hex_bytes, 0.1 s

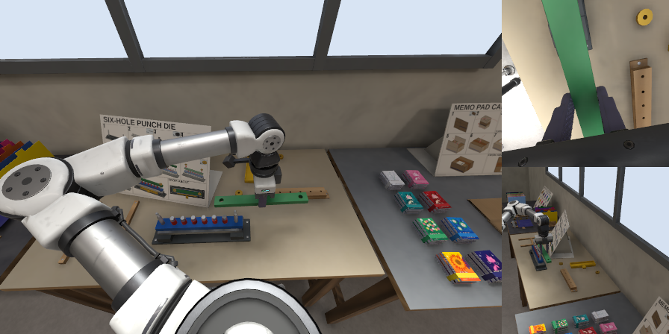R 31 449 324, 1 100 0, -6 0 100, 30. Base. Camera 612, 0 71 71, 100 0 0

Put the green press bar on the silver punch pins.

9247F37F0800800800FFF800800800
